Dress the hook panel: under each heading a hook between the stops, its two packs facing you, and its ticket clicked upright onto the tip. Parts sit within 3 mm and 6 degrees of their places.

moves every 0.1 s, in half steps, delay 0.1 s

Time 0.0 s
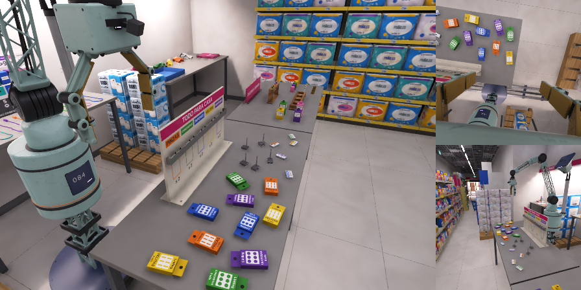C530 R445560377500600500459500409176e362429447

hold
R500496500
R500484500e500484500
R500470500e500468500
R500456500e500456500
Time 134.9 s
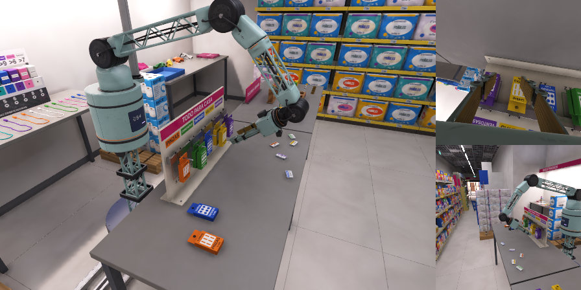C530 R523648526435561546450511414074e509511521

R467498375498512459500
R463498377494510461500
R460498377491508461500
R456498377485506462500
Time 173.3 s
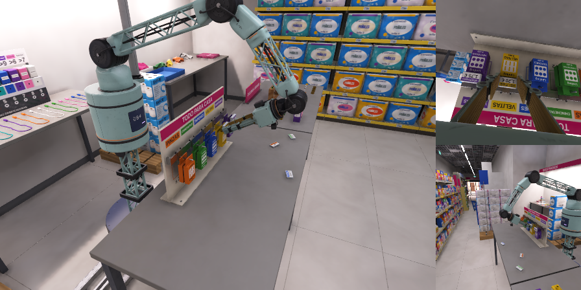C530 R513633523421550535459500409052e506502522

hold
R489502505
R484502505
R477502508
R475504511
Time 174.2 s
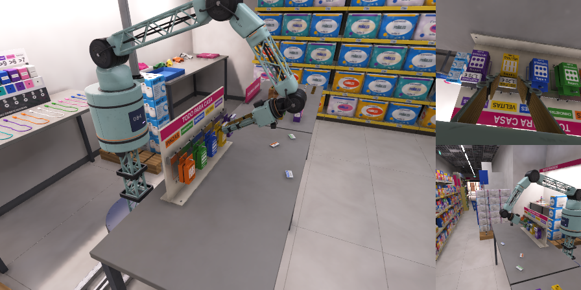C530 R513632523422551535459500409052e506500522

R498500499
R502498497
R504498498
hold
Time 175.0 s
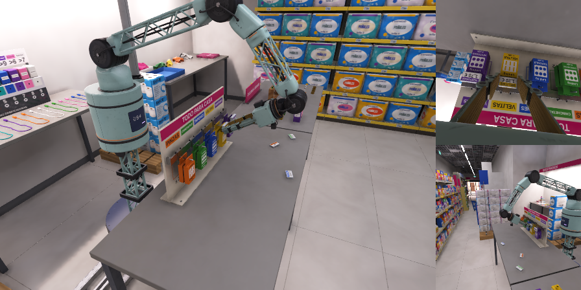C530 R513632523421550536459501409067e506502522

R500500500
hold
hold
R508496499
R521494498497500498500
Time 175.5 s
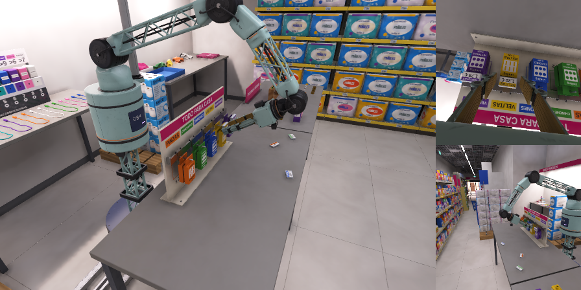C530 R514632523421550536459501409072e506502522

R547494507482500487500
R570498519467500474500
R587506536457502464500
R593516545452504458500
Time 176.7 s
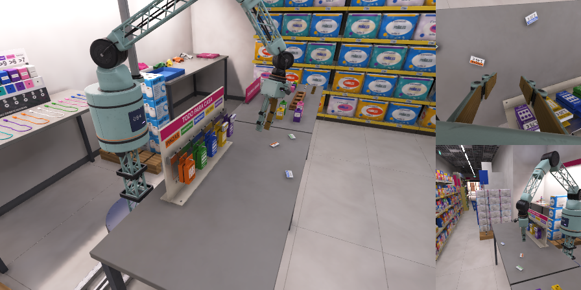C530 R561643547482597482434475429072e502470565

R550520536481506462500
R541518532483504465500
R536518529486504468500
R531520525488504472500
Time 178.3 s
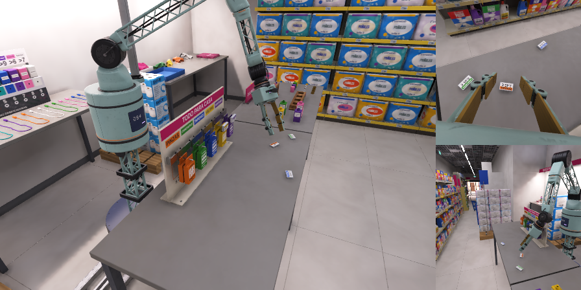C530 R579655561531585457419500441072e505476592

R500564500
R500574500
R500568500
R500550500501498498500
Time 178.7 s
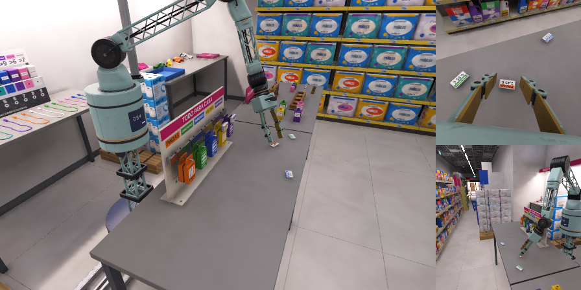C530 R579668561531585457419500441072e510485593

R500530500
R500516500
hold
hold
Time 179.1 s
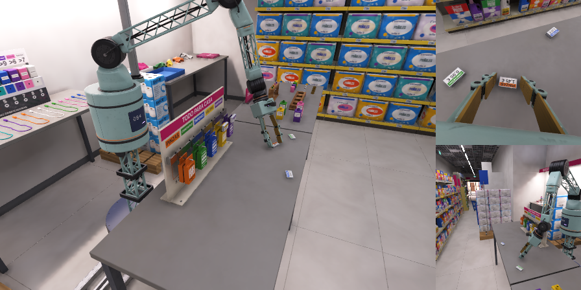C530 R579674561532585458420500440072e512491593

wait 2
R500500500500500500460
R500500500500500500460
R500500500500500500460
hold
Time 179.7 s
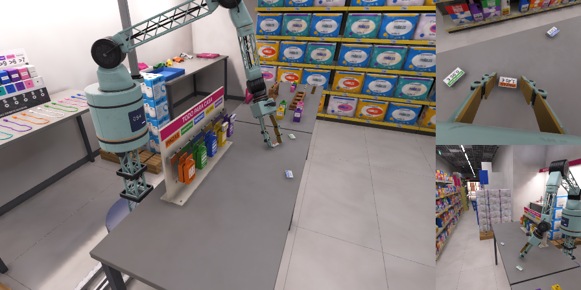C530 R579674561532585458420501440068e512491593

R500500500500500500460
R500500500500500500490
R500500500500500500490
R500500500500500500490
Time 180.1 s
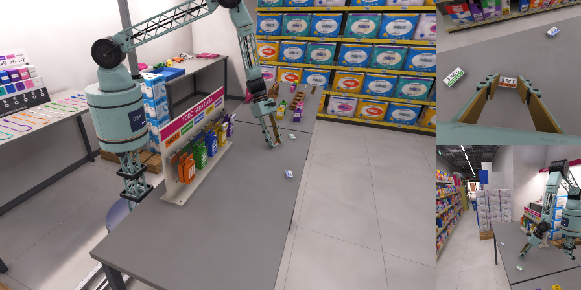C530 R579674561532585458420501440053e512491593

hold
R498492499
R495482494500500503500
R485466477503498510500
R472456460507498517500
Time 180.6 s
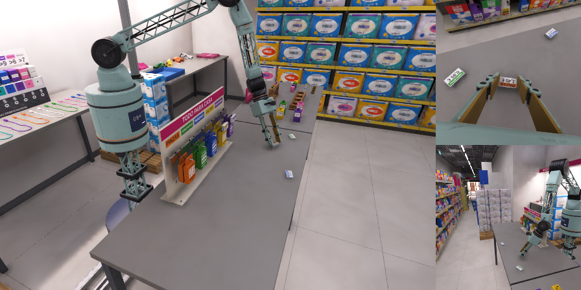C530 R578670559530586458420499440052e511487591

R465458450511498523500
R462466447511498523500
R462474447510496524500
R461474445510496524500
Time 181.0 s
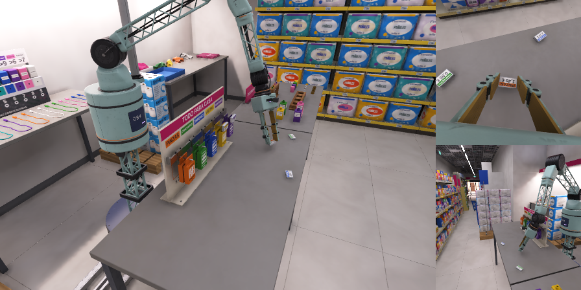C530 R571663549520591464422492438052e508479581

R459474443511496523500
R457476439511496523500
R454476437511496523500
R450476432512496524500
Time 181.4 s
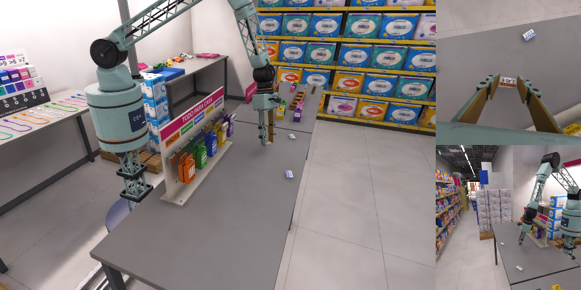C530 R563658537507595471426485434052e504473568

R445476423513496527500
R439474417516496529500
R435472409518494530500
R430472402519494531500
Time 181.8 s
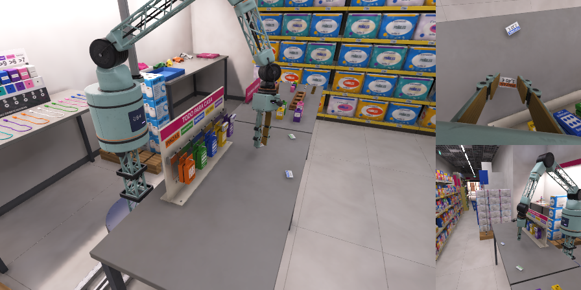C530 R549652518488598482433479429052e499469548

R425472399521494532500
R424474398521494532500
R424474398523492534500
R424474398521492532500
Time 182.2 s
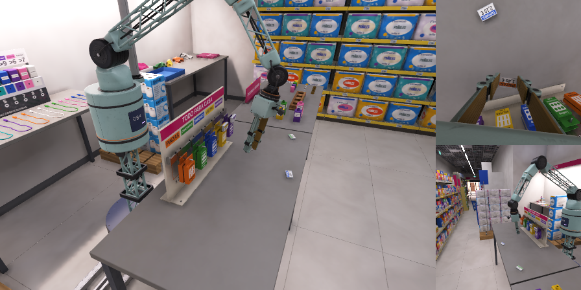C530 R536647500470595495441477423052e495471532

R424476398521494532500
R422478399524494532500
R421478398525492533500
R418478399525492533500
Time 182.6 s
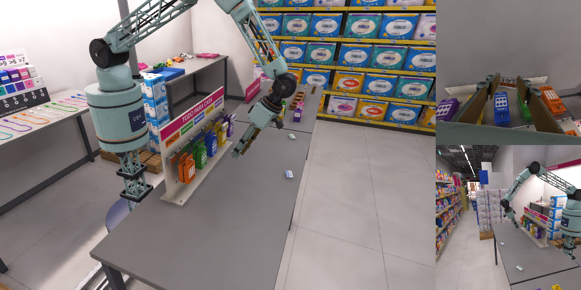C530 R518641476449585511450481415052e490482507

R417478403527494532500
R416478405527494532500
R412478407528494533500
R413480415531494532500
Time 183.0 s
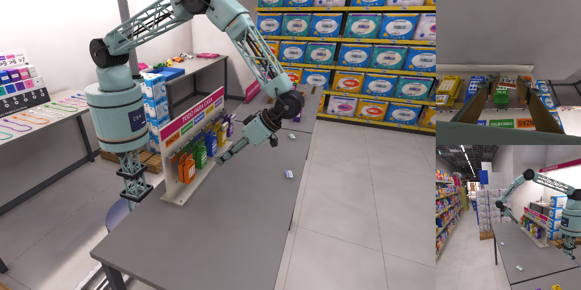C530 R503636459435572523456488411052e487494492

R419484431529496531500
R429488451527496527500
R452494478518496520500
R472498494508496513500
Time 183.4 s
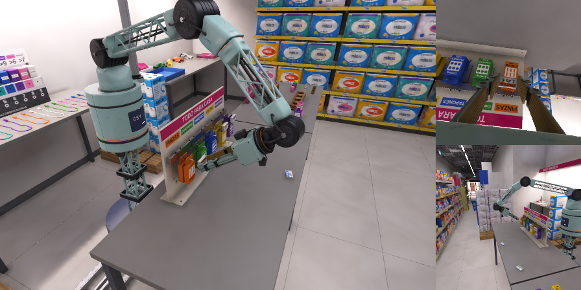C530 R486633445423553536458500409052e482514475

R489500502
hold
hold
hold
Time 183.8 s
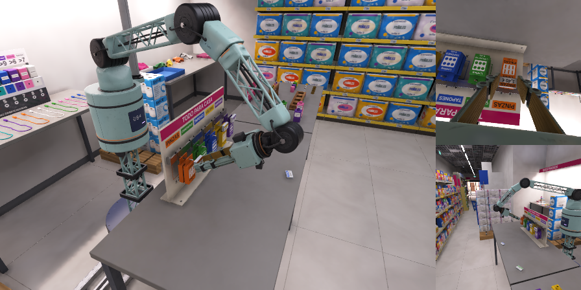C530 R485633446421550535460500409052e483515476

R494500501
R489498505501502498500
R484498508
R481498509
R484498508
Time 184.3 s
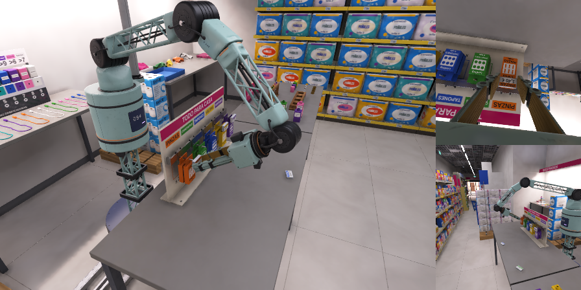C530 R483633447421551536459500409052e482513475

R486498505
R490500503
R493500503
R496500502
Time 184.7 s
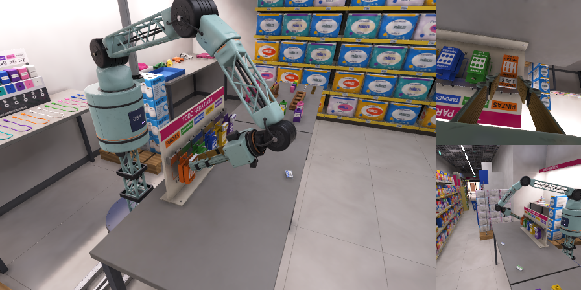C530 R480633448422551536459500409052e481510475

hold
hold
R492502504
R484504508
R479504509
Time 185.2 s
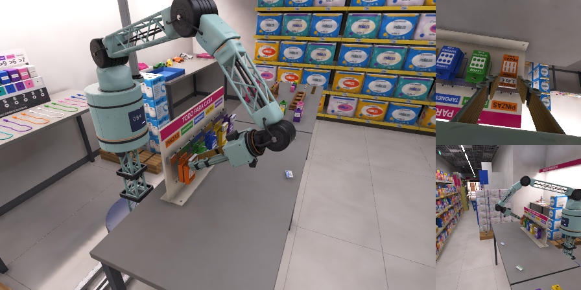C530 R480633448422551536459500409052e480509475

R476504510
hold
hold
R486504505
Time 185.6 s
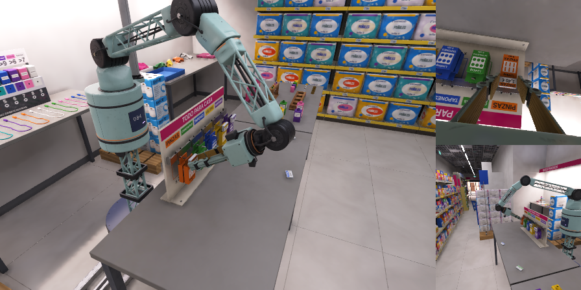C530 R479633448422551535459500409052e480508475

R496502502502500501500
R500500500
R504500498
hold
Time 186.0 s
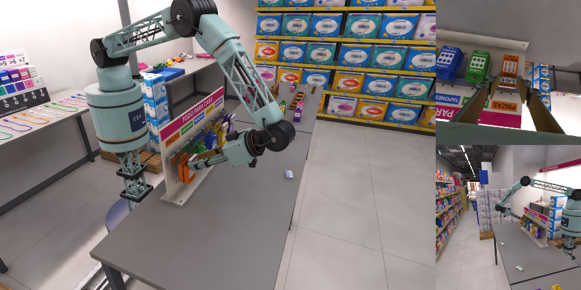C530 R479633448422551536459501409052e480509475

hold
R504500498500500500519
hold
hold
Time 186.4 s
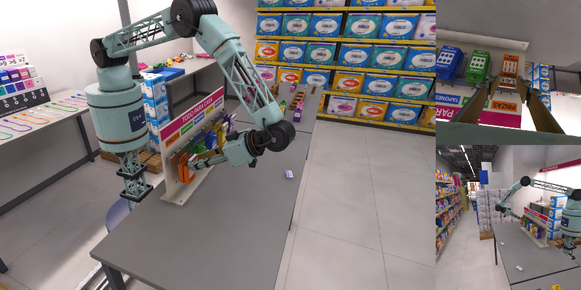C530 R479633448422551536459501409052e480510475

hold
hold
hold
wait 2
R508496496498498499500
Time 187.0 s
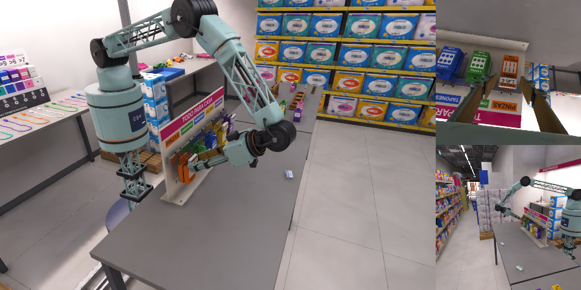C530 R480633448422551536459501409072e481510475

R516492492500500493500
R535492486508504471500
R547496480518508451500
R558498475521512436500
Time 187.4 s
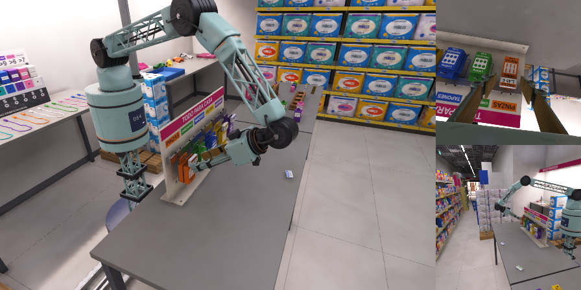C530 R484632447426556537459506409072e479507475

R562506476524514429500
R566508474521514424500
R567512472516514423500
R573512471511514424500
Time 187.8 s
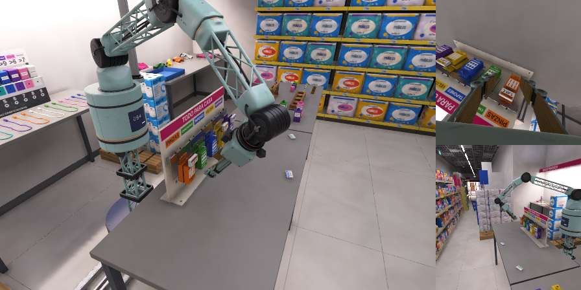C530 R496633442460575552463539416072e467497466

R574516470506514423500
R578518468499516423500
R579520466492520425500
R583524464482522430500
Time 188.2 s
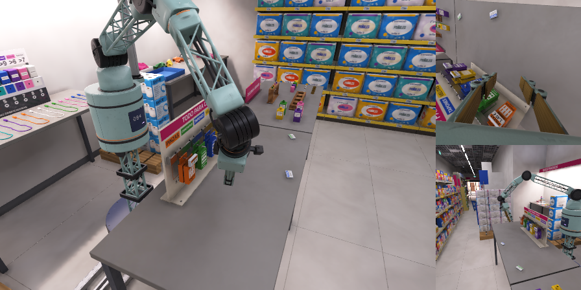C530 R514637435511581558486559421072e451490457

R586528463474522437500
R583526464467520447500
R577526465462518457500
R573528467455518470500
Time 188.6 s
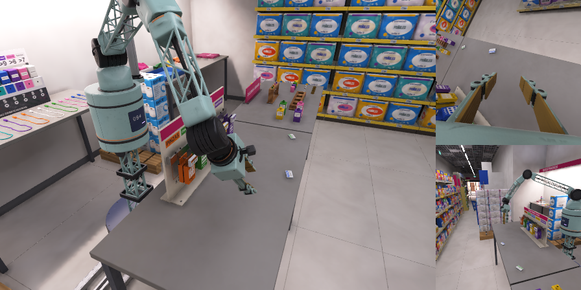C530 R530642429546577544498551414072e447487456

R570530469452516480500
R564534473453512490500
R556536474452510498500
R547534480455508504500
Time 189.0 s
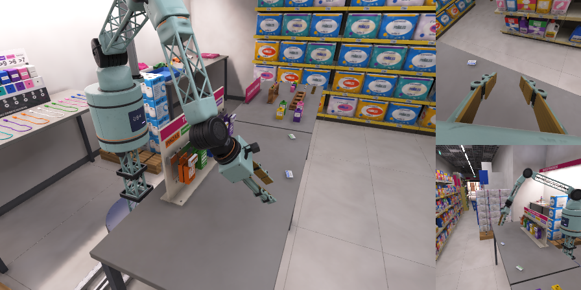C530 R545648423561578516496523403072e453485461

R528528488468506507500
R512518494483506507500
R502508497
hold
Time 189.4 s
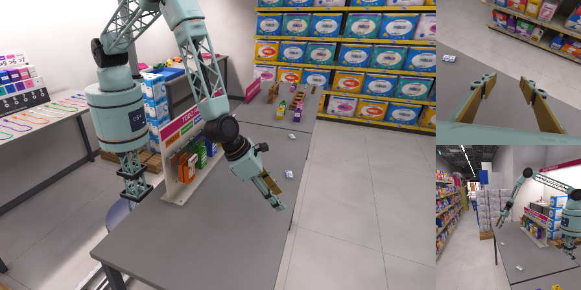C530 R551654419559581497492502400072e461485468

hold
hold
hold
B500507500
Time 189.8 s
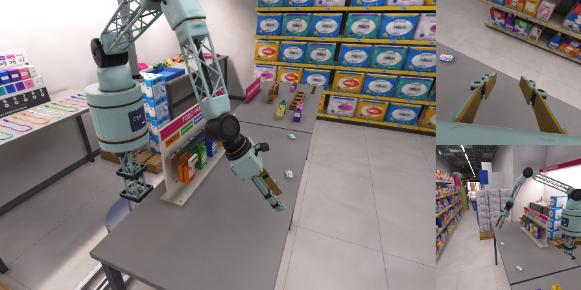C530 R551654419558581495491500400072e461484469

B500517500
B500530500
B500540500
B500549500
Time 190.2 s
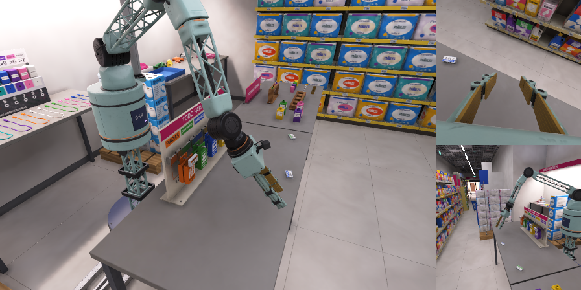C530 R554654425559581496492501400072e464485474

B500555500
B500560500
B500563500
B500565500
